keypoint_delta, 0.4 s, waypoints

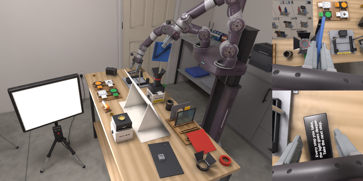R 8 775 1629, -36 89 -27, -61 0 80, 73. L 203 403 1245, -59 80 -13, -17 3 98, 10. Base. Camera 810, 2 53 85, 100 -4 0

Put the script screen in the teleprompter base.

R496511497499499501499498501 L500500500502499490499500509 B500500500
